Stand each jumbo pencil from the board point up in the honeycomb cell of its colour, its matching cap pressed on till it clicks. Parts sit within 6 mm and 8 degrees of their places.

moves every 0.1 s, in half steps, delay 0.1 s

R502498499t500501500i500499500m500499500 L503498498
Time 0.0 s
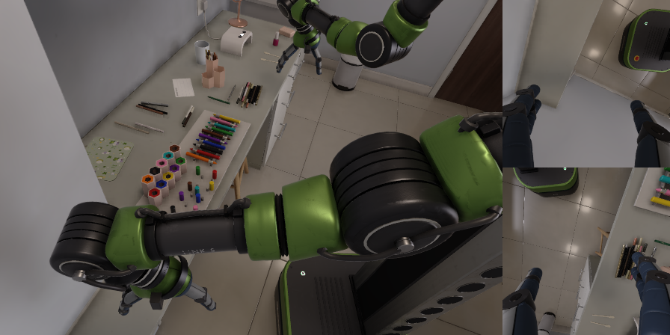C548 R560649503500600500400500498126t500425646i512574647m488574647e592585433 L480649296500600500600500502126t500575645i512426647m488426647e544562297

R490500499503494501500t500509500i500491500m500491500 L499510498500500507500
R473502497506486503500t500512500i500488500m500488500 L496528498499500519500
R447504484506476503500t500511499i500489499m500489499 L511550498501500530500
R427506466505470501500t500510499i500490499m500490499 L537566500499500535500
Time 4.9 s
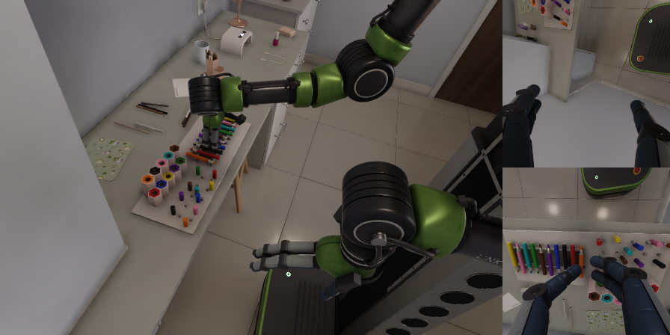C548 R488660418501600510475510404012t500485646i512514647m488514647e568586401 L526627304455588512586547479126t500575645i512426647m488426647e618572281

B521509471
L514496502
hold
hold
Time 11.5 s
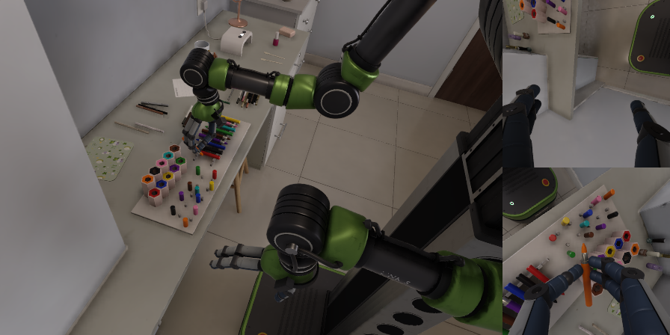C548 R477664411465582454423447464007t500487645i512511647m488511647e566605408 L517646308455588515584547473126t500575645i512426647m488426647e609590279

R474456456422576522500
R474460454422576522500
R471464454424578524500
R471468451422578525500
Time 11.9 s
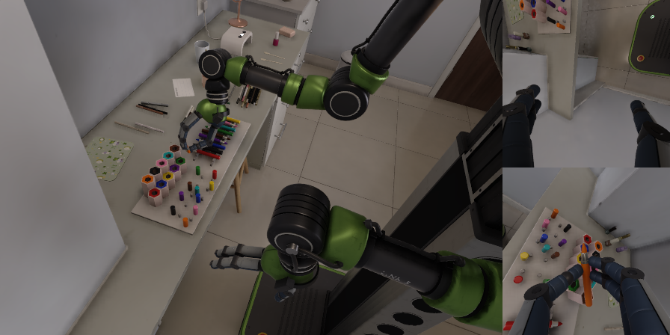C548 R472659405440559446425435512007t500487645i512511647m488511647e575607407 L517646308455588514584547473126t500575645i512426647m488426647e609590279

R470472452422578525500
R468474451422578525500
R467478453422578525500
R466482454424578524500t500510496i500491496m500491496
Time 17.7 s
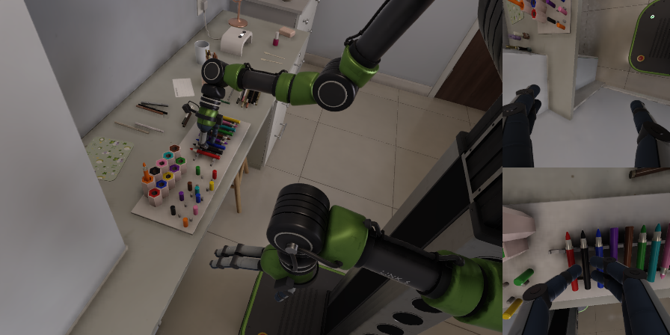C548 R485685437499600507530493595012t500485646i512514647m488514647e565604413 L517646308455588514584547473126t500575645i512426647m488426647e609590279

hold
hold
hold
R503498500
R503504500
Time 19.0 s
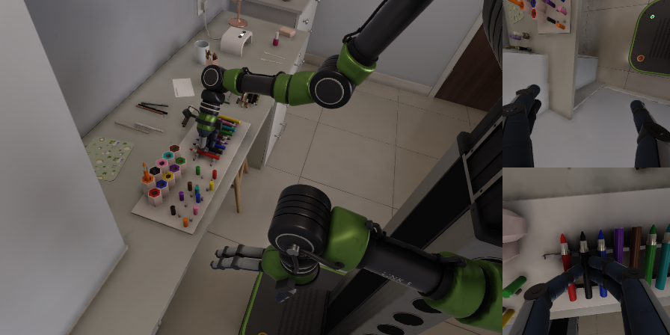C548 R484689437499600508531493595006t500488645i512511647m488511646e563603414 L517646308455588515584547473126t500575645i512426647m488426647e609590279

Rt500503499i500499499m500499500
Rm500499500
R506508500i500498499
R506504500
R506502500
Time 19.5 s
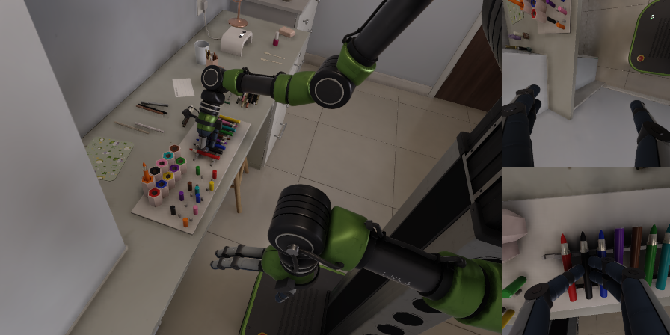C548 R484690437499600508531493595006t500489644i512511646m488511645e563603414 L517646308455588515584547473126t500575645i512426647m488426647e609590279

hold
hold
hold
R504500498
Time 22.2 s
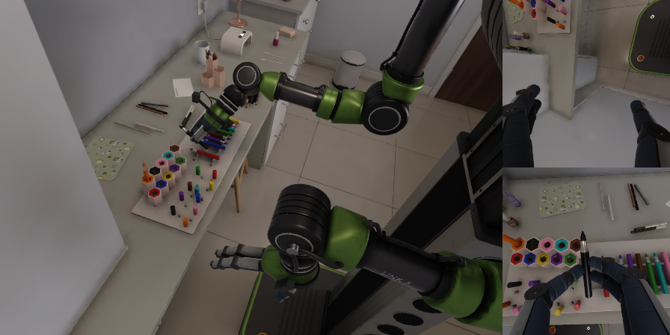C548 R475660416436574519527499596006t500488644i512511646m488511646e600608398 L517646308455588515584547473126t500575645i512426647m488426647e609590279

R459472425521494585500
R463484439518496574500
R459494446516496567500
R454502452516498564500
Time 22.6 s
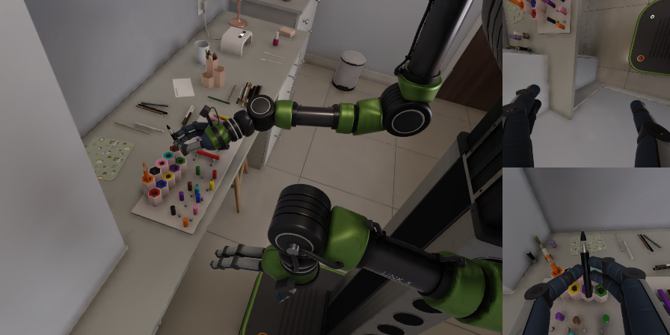C548 R467654403409536522523501597006t500488644i512511646m488511646e603607400 L517646308455588514584547473126t500575645i512426647m488426647e609590279

R447506457515498561500
R445508468513500549500
R442510481509500535500
R453508490
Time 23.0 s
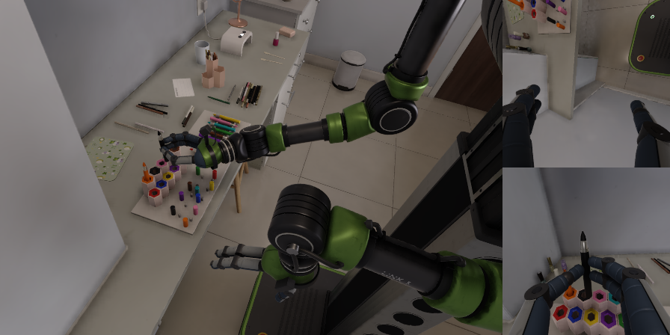C548 R459654397403506522522500598006t500488644i512511646m488511646e591608401 L517646308455588514584547473126t500575645i512426647m488426647e609590279

R469504496
hold
hold
hold
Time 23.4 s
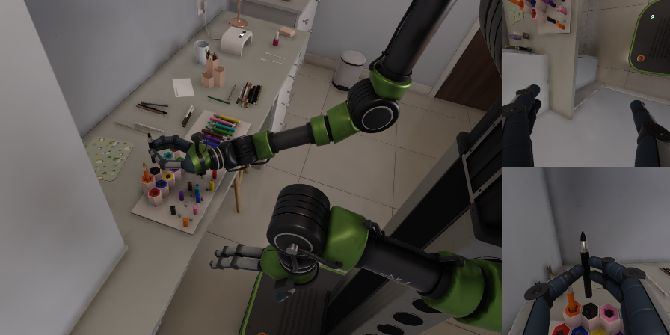C548 R454655396402500522522500598006t500488644i512511646m488511646e585608401 L517646308455588515584547473126t500575645i512426647m488426647e609590279

hold
R500524500502500501500
R498546499
R498564499
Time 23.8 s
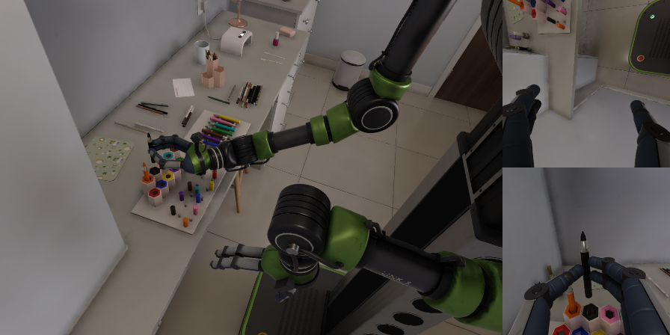C548 R454656396402500522522500598006t500488644i512511646m488511646e583608401 L517646308455588515584547473126t500575645i512426647m488426647e609590279

R498566499
R500560500
R502554501
R502548501
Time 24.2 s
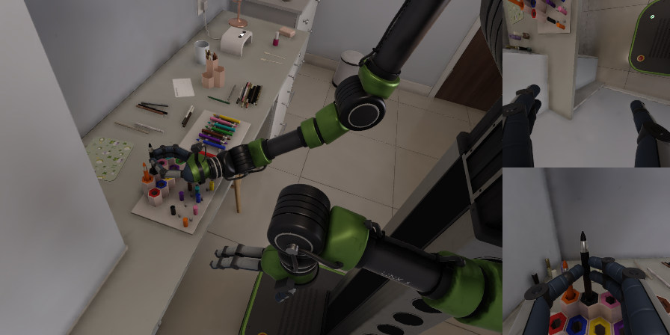C548 R453666396402499522522499598006t500488644i512511646m488511646e573607401 L517646308455588515584547473126t500575645i512426647m488426647e609590279

R502540501t500502499
R502526501t500501500i500499500m500499500
R502514501t500499500i500501500m500501500
Rt500498500i500502500m500502500
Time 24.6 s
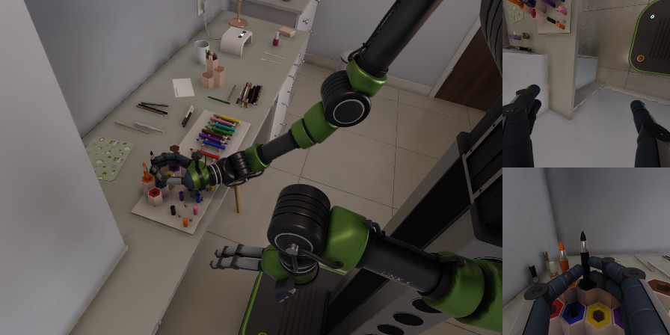C548 R453672396402499522522499598007t500488645i512512646m488512646e566605401 L517646308455588515584547473126t500575645i512426647m488426647e609590279

Rt500497500i500503500m500503500
hold
Rt500498500i500502500m500502500
Rt500498500i500502500m500502500
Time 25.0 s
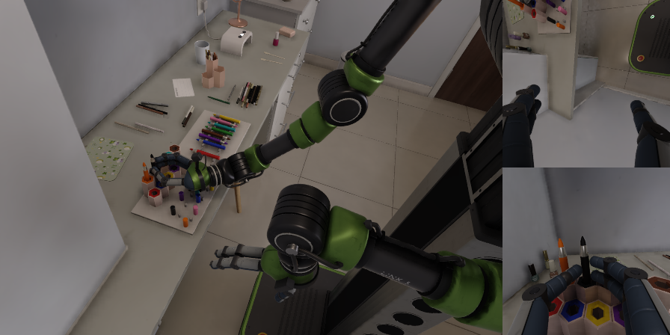C548 R454672396402499522522499598012t500485645i512514646m488514646e565605401 L517646308455588515584547473126t500575645i512426647m488426647e609590279

Rt500498501
hold
Ri500501501m500501501
hold
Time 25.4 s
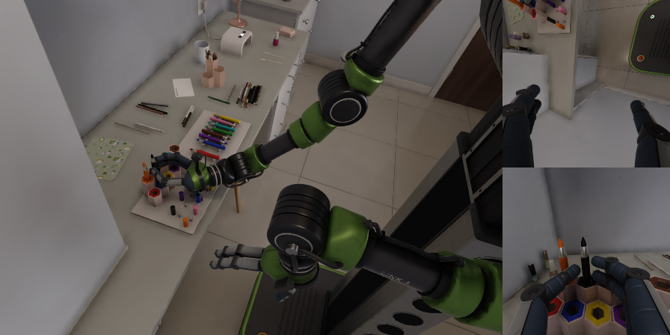C548 R454672396402499522522499598017t500483646i512517647m488516647e565605401 L517646308455588515584547473126t500575645i512426647m488426647e609590279

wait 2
R517490502
R536482507503498500500t500501500i500499500m500499500
R555474522515486498500t500505499i500496499m500496499
R565468541529472494500t500501500i500499500m500499500
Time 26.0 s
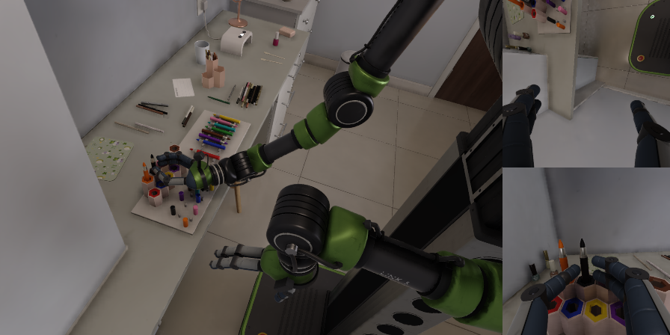C548 R457671397402499520520498598014t500484646i512516647m488515647e574607401 L517646308455588515584547473126t500575645i512426647m488426647e609590279

R568470556545458491500i500499500m500499500
R563478565556448488500t500499500
R557488571564440484500
R555496577570434481500
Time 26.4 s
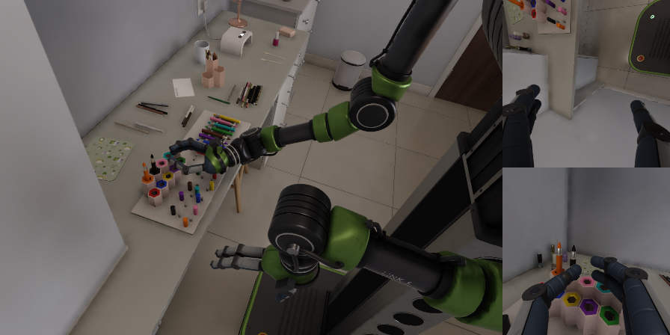C548 R467666406400503491491468594013t500484645i512515647m488514647e586608402 L517646308455588515584547473126t500575645i512426647m488426647e609590279

R554500587574430479500
R553502594575428478500
R554502600577426479500
R552500604577426479500
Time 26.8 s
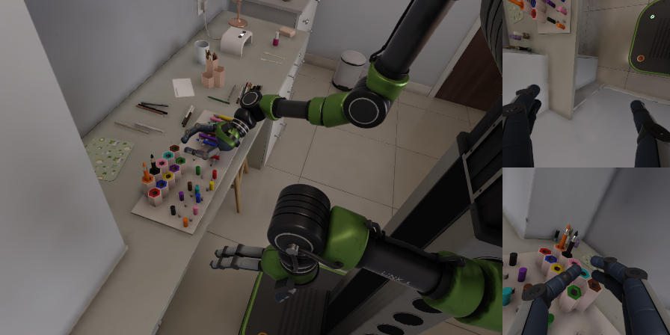C548 R474666417409519464460442571013t500484645i512515647m488514647e582608406 L517646308455588515584547473126t500575645i512426647m488426647e609590279

R551500606577426479500
R547500605577424479500
R545502603577424479500
R541504602577424479500
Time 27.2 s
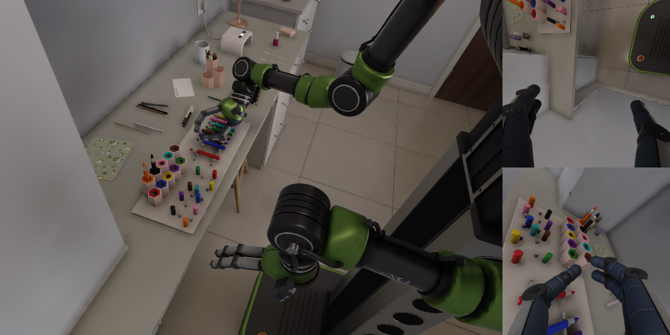C548 R482667433430546445434428523013t500484645i512515647m488514647e574606414 L517646308455588514584547473126t500575645i512426647m488426647e609590279

R539506601577424479500
R538508597577422479500
R535512591577422479500
R533516587577422479500
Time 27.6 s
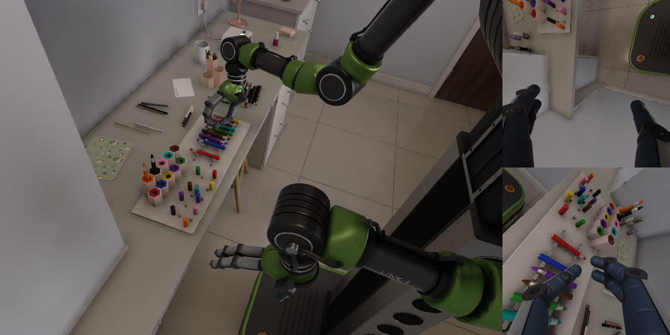C548 R490670450462577450430440461013t500484645i512515647m488514647e567604419 L517646308455588514584547473126t500575645i512426647m488426647e609590279

R530518582577422479500
R528522575577422479500
R526530573575424481500
R528542572571428482500
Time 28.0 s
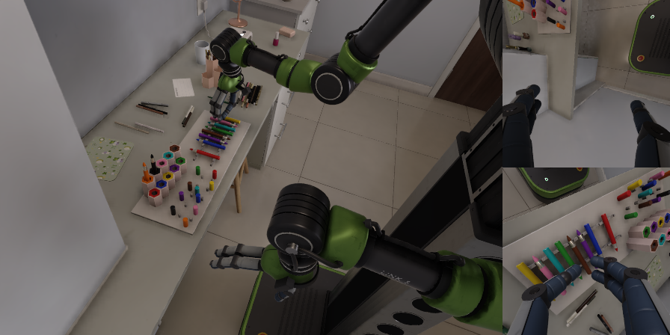C548 R495675463486596474449471419013t500484645i512515647m488514647e565604417 L517646308455588514584547473126t500575645i512426647m488426647e609590279

R524554566560438486500
R519560551540456490500
R512556532
R505538515
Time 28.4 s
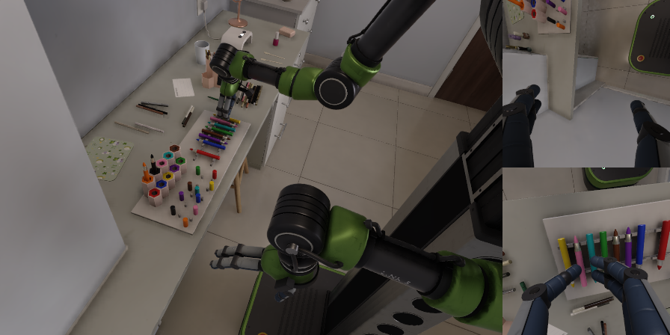C548 R498682471495600492467491406013t500484645i512515647m488514647e567604415 L517646308455588514584547473126t500575645i512426647m488426647e609590279

R503520505504494498500
hold
hold
hold
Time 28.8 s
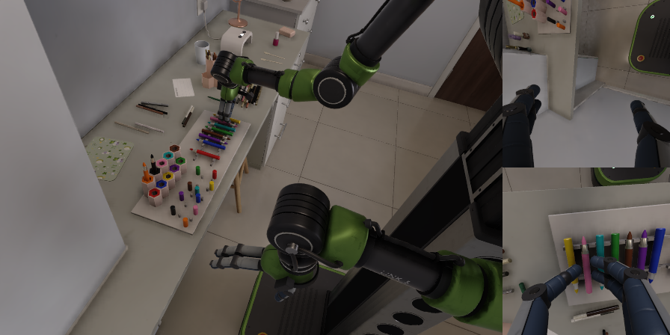C548 R499685472496600494469493405013t500484645i512515647m488514647e566604416 L517646308455588514584547473126t500575645i512426647m488426647e609590279

hold
hold
R500514497
R498528496500502503500
R498534496
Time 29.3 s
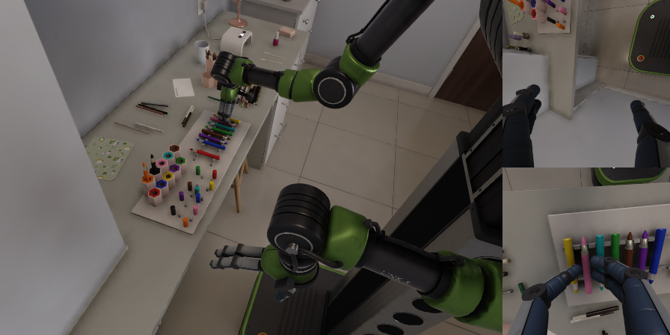C548 R498687472495600494469493405013t500484645i512515647m488514647e566604416 L517646308455588514584547473126t500575645i512426647m488426647e609590279

R498532496
R500522497
Rt500498501
Rt500501502i500498501m500497501
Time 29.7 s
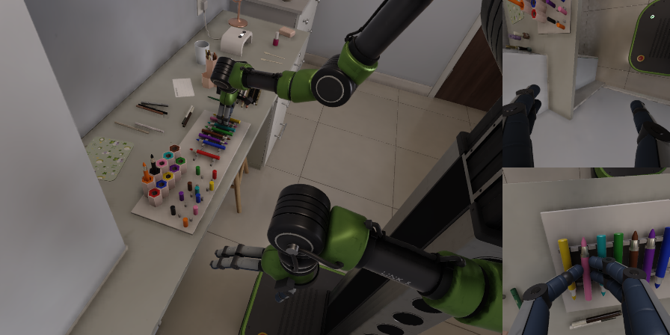C548 R498689472494600494468493405007t500488644i512511645m488512646e565603416 L517646308455588515584547473126t500575645i512426647m488426647e609590279

Rt500497501i500502501m500497500
Rt500498501i500502501m500501500
Rt500501499i500499500m500499499
Rt500503499i500498500m500498499
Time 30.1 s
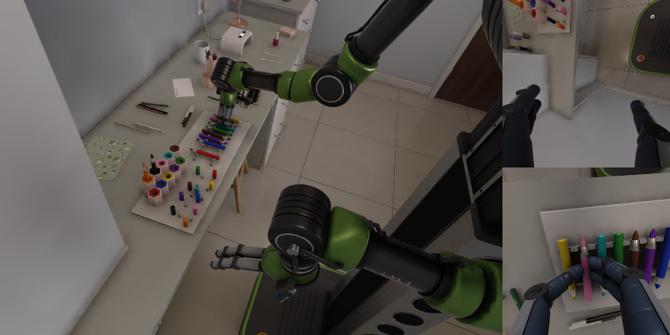C548 R498690472494600494468493405006t500488644i512511646m488511646e565603416 L517646308455588515584547473126t500575645i512426647m488426647e609590279

R504506498
R504502498
hold
hold
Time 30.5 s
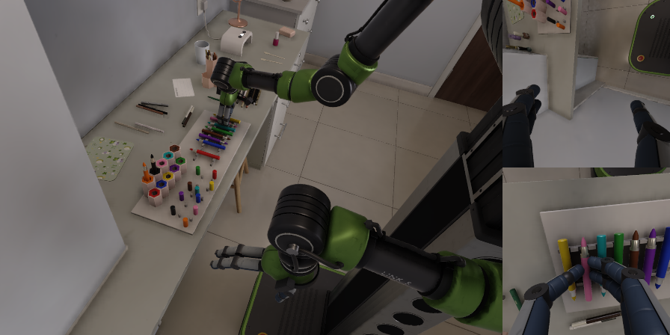C548 R498690472494600494468493405005t500489644i512511646m488511646e565604416 L517646308455588514584547473126t500575645i512426647m488426647e609590279

hold
R503502497
hold
hold
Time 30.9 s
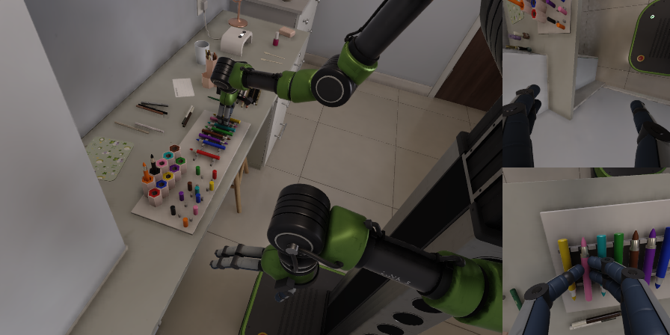C548 R498689472494600494468493405005t500489644i512510646m488511646e565604416 L517646308455588514584547473126t500575645i512426647m488426647e609590279

R504500498
R504496498
R504494498
R503492497i500497499m500497499
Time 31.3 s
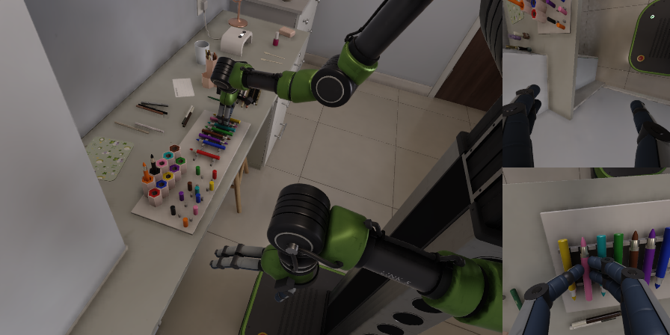C548 R498689472495600494468493405005t500489644i512511646m488511646e565604416 L517646308455588514584547473126t500575645i512426647m488426647e609590279

R501490498
R501488498
Rt500503499
hold
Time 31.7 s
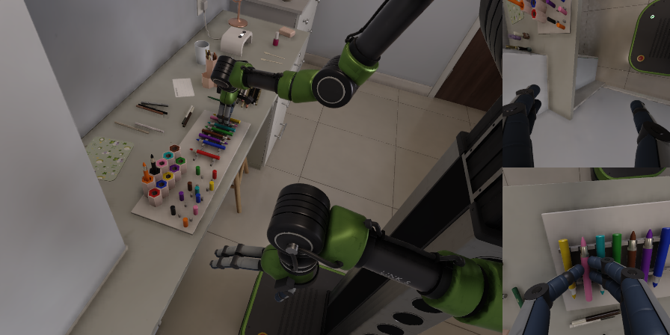C548 R498688472495600494468493405005t500488644i512511646m488511646e566604416 L517646308455588514584547473126t500575645i512426647m488426647e609590279

hold
hold
R500478497
R498456490498502499500
R491428476487512502500
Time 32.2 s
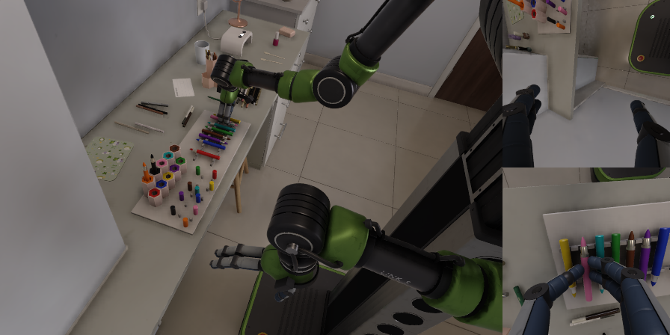C548 R498684471495600494468492406005t500489644i512511646m488511646e566604415 L517646308455588514584547473126t500575645i512426647m488426647e609590279

R485412460475524505500
R481410446455542509500
R477418438441558512500
R474430435430568513500
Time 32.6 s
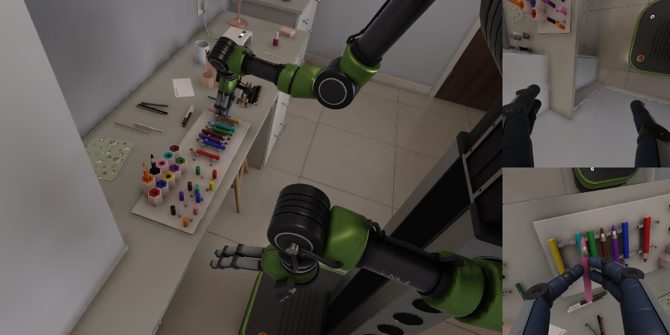C548 R495673464488597478453475415005t500489644i512511646m488511646e566604416 L517646308455588514584547473126t500575645i512426647m488426647e609590279

R474440432426572515500
R472448428423574515500i500497498
R471452424422574517500
R469456420420574515500
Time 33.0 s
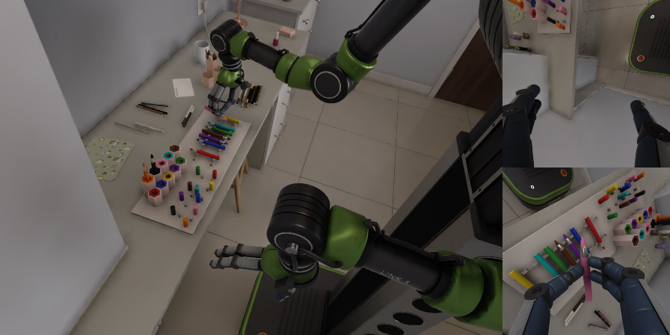C548 R490665453467581452431445454005t500489644i512510646m488511646e565603420 L517646308455588514584547473126t500575645i512426647m488426647e609590279

R467460416420574515500i500497499
R466464412420576515500
R464468410420576515500
R463472409422576517500
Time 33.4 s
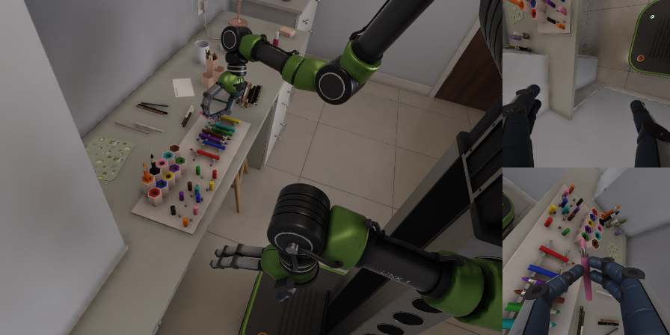C548 R483658438437552442430431515005t500489644i512510646m488511646e570605418 L517646308455588514584547473126t500575645i512426647m488426647e609590279

R463474409422576517500
R460478409422576517500
R459480411420576515500
R457484412420576515500
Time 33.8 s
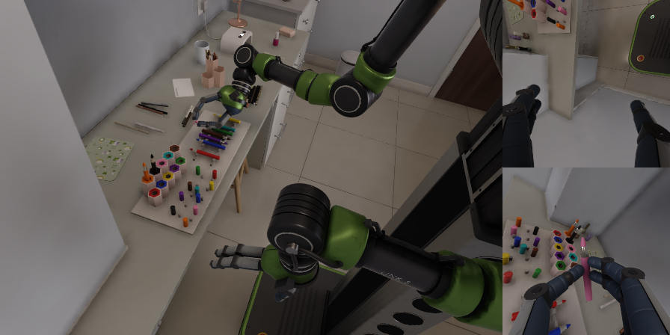C548 R477654426416528454448439559005t500489644i512510646m488511646e580607409 L517646308455588514584547473126t500575645i512426647m488426647e609590279

R457486415420576515500
R456490419420578515500
R455494424420578515500
R450500427424574514500
